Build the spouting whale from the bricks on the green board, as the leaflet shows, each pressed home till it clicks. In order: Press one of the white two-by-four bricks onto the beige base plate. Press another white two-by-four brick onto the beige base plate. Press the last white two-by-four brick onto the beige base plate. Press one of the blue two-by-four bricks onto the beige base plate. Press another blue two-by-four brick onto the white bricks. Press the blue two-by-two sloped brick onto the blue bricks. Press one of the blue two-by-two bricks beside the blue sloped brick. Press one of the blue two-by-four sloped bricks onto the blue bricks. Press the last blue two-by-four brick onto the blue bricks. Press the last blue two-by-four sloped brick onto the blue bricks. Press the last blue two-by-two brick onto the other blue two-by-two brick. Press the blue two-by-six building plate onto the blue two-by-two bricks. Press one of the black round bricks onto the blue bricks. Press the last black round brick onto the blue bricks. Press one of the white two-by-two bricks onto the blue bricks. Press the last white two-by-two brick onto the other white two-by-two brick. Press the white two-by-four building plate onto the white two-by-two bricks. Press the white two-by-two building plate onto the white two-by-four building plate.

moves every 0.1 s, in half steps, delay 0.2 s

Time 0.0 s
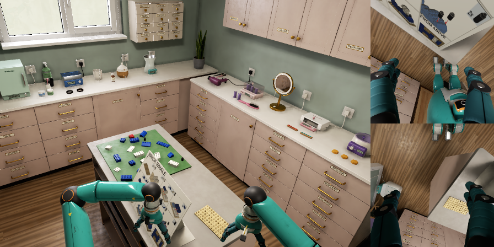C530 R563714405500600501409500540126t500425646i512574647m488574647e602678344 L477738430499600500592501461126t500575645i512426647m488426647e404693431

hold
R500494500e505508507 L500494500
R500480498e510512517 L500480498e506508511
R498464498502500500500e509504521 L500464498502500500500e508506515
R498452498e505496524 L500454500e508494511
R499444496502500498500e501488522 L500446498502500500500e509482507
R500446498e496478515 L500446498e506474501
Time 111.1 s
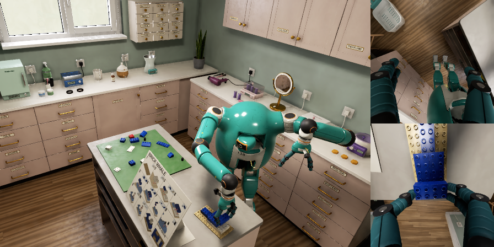C530 R560756468502600502577497563057t500460645i512535646m488535646e529702537 L652711517500600501400500507126t500575645i512426647m488426647e717680540

R498518496
R498512499
R500510500
hold
R500502500
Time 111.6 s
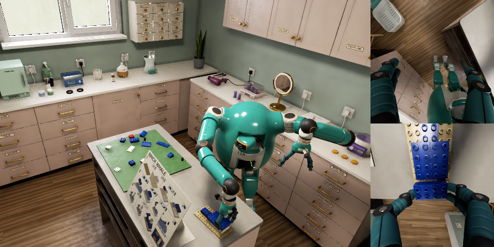C530 R561761466502600501577498564057t500460645i512535646m488535646e534705535 L652711517500600501400500507126t500575645i512426647m488426647e717680541

hold
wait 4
R499502504
R499506510
R499508507502502501500
R500508503
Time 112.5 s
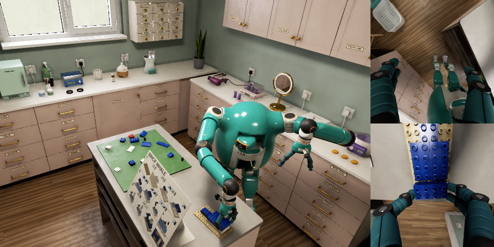C530 R561762467502600501577498564057t500460645i512535646m488535646e533705536 L652711517500600501400500507126t500575645i512426647m488426647e717680541

R500510500
R499512502
R499516502
R497524503503500500500
R499532504
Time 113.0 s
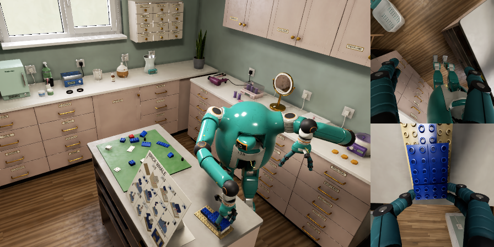C530 R561764467501600502577498564057t500460645i512535646m488535646e533707536 L652711517500600501400500507126t500575645i512426647m488426647e717680541

R498538506504500501500
hold
hold
hold
hold
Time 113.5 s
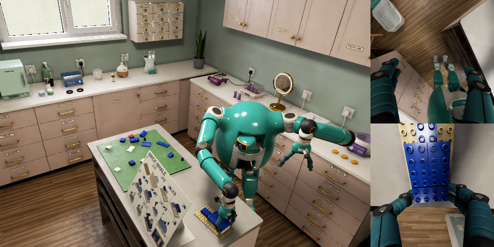C530 R560767467501600502577498564057t500460645i512534646m488534646e534708536 L652711517500600501400500507126t500575645i512426647m488426647e717680541

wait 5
R498526506
R498530506504500501500
hold
hold
hold
hold
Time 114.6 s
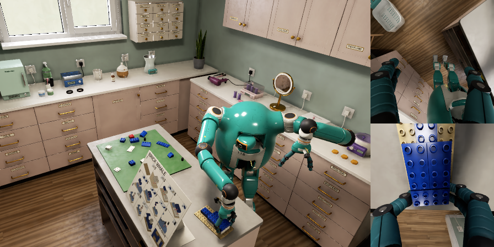C530 R560769468501600503577498564057t500460645i512534646m488534646e534709536 L652711517500600501400500507126t500575645i512426647m488426647e717680540

hold
R497514503500500497500
R499514504495500493500
R499512504494500492500
R497512503495500493500t500525495i500482496m500482496
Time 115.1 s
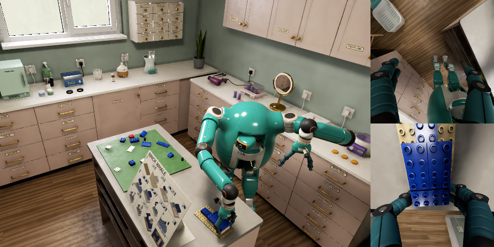C530 R560769468501600503577498564057t500460645i512534646m488534646e533709536 L652711517500600500400500507126t500575645i512426647m488426647e717680541

R499512504
R499512504500500497500
hold
hold
R501496498505500504500
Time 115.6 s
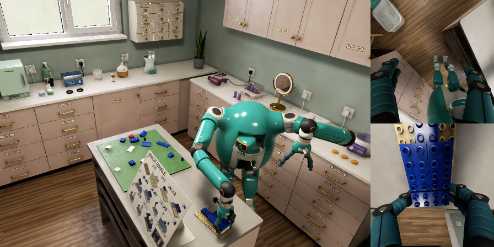C530 R560769468505600498577498564057t500460645i512534646m488534646e528710538 L652711517500600501400500507126t500575645i512426647m488426647e717680541

R504482495509500508500
R504476495506500505500
R503478497
hold
R500496500
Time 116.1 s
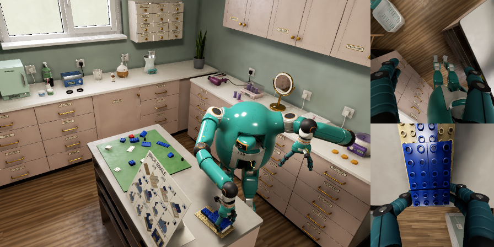C530 R561766467502600502577498564057t500460645i512534646m488534646e532708536 L652711517500600500400500507126t500575645i512426647m488426647e717680540

hold
hold
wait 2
R499502502
hold
hold
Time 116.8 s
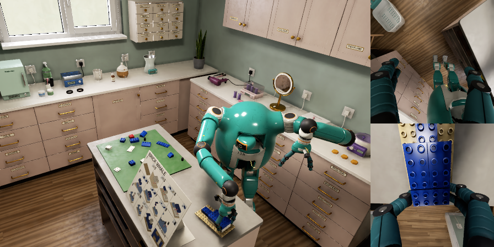C530 R561765467502600501577498564057t500460645i512534646m488534646e532707536 L652711517500600500400500507126t500575645i512426647m488426647e717680541

hold
R500502500t500513498i500490498m500490498
Rt500499500i500499500m500499500
Rt500498500i500501500m500501500
Rt500498500i500503500m500503500
Rt500497500i500504500m500504500
Rt500495500i500509500m500509500
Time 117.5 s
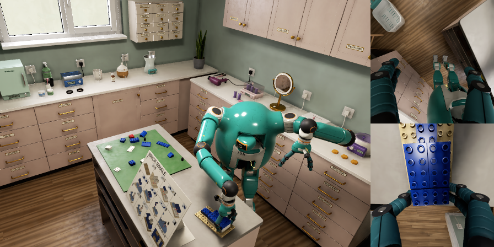C530 R560765467502600501577498564061t500457645i512535646m488535646e532707536 L652711517500600501400500507126t500575645i512426647m488426647e717680541

Ri500507500
Rt500499500m500505500
Rt500502500m500502500
Rt500502500
hold
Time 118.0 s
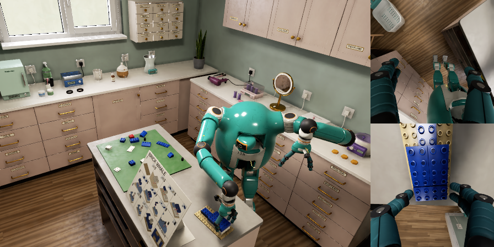C530 R560765467502600502577498564073t500454645i512544646m488544646e532707536 L652711517500600501400500507126t500575645i512426647m488426647e717680541

R500498500
R500492500
R500482500
R500478500e498480499
R500476500
R499482502499500502500
R497492503497498503500
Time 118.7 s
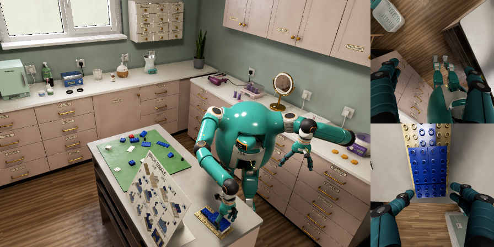C530 R560762467502600502577498564072t500454645i512544646m488544646e532705536 L652711517500600501400500507126t500575645i512426647m488426647e717680541

R496498502
hold
hold
hold
hold
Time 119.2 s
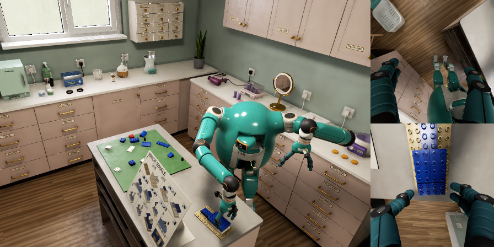C530 R560759468500600500577500564072t500454645i512544646m488544646e531703536 L652711517500600501400500507126t500575645i512426647m488426647e717680541

hold
R501500498
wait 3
Rt500509500i500491500m500491500
Rt500512500i500488500m500488500
R500502500t500512500i500488500m500488500
R500504500t500512500i500488500m500488500
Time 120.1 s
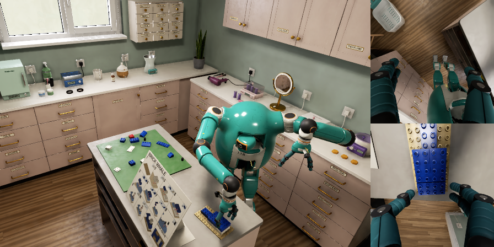C530 R560759467500600500577500564065t500458645i512540646m488541647e531703536 L652711517500600501400500507126t500575645i512426647m488426647e717680541

Rt500503500i500497500m500497500
Rt500511497i500491498m500491498
R500502500t500501500i500499500m500499500
Rt500509498i500493499m500493499
R500504500t500499501i500500501m500500501
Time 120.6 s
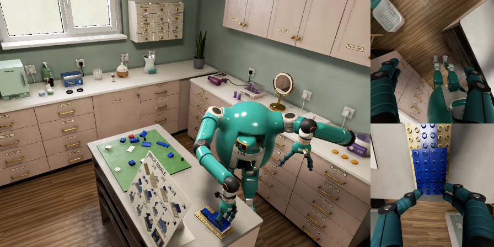C530 R560760467500600500577500564038t500472644i512527646m488527646e531704536 L652711517500600501400500507126t500575645i512426647m488426647e717680541

R500504500t500505499i500496499m500496499
R499510502t500497502i500501501m500501501
R499518502t500498501i500502501
R496524502502500501500
R497532503t500496501
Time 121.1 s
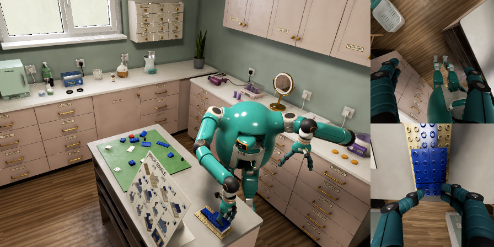C530 R560760468500600500577500564031t500476644i512524645m488524646e531704536 L652711517500600501400500507126t500575645i512426647m488426647e717680541

Rt500496502i500503502
Rt500496502i500504502m500502501
Rt500495502i500505502
Ri500506502m500503501
R497530500504500501500
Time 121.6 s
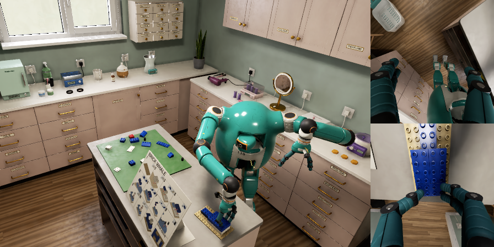C530 R560761468500600500577500564032t500475644i512523646m488524646e531704537 L652711518500600501400500507126t500575645i512426647m488426647e717680541

Rt500494502i500507502m500504502
Rt500493503
Rt500490502i500510502m500507502
R497522500500500500500t500489503i500511503
R498512499t500488503i500512503m500508503
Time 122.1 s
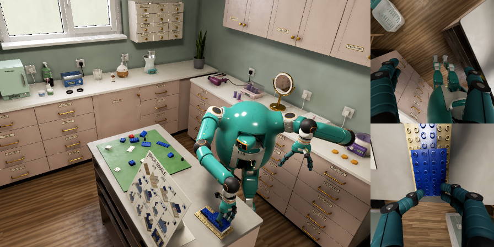C530 R560761468500600500577500564032t500475645i512524646m488525646e532704536 L652711518500600501400500507126t500575645i512426647m488426647e717680541

R500506497t500489502m500509502
R501500498500500500500t500501499i500511502m500508502
R503492503t500505498i500510501m500507501
R502482501t500506499i500501500m500501500
R500484500i500495499m500496499
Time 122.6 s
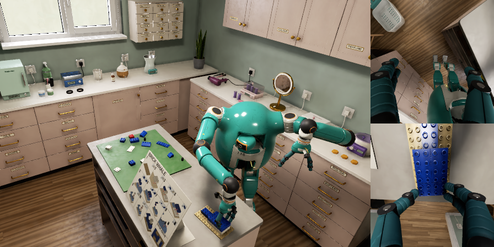C530 R560760467500600501577500564050t500464647i512532648m488531648e531704536 L652711517500600501400500507126t500575645i512426647m488426647e717680540

Rt500502500i500493499
Ri500494499m500496499
hold
hold
hold
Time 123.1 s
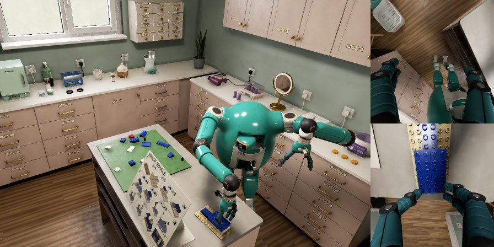C530 R560758467500600500577500564043t500470646i512530647m488530647e531703536 L652711517500600500400500507126t500575645i512426647m488426647e717680541

hold
R500504500
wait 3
R500494500
R500486500
R500488500
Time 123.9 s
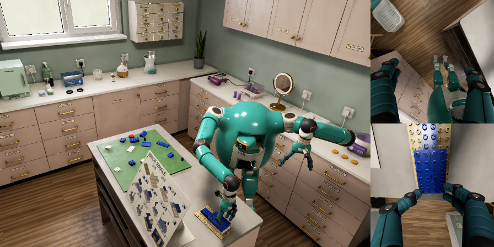C530 R560758467500600500577500564042t500470646i512529647m488529647e531703536 L652711517500600500400500507126t500575645i512426647m488426647e717680541

hold
R500500500
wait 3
B499500495
B497498481
B495496463
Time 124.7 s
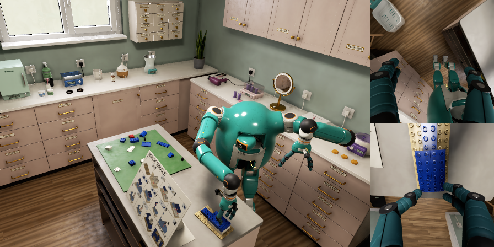C530 R560756467500600500577500564042t500470646i512529647m488529647e531702536 L652711517500600501400500507126t500575645i512426647m488426647e717680541

B494495449
B493495444
B494496449
B495497462
B498498481
